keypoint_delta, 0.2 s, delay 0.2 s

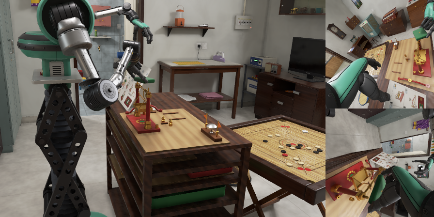R -104 285 1452, 49 80 33, -58 2 81, 69, tips 15 -11 123, 15 101 125, 6 45 63, -10 42 57, -22 42 51. L -120 135 1836, 6 100 -4, -87 8 48, 85, tips 15 3 124, 24 -96 126, 6 -97 125, -10 -40 66, -21 -39 59. Base. Camera 563, 1 29 96, 100 -3 0

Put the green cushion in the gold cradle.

R426530556500493490527502471t500513503i500487503m500500500r500500500l501500500 L500500500496501502504500498t500500500i500500500m500500500r500500500l500500500 B500500500
